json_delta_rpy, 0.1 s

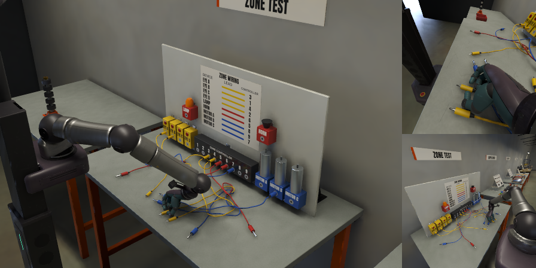R 340 -319 2, -45 10 -88, 22 98 0, 11, tips 17 28 106, 17 66 108, 7 43 74, -10 40 66, -21 39 60. Base. Camera -443 -1529 1077, 56 70 -45, 77 -64 -2

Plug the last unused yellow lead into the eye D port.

{}
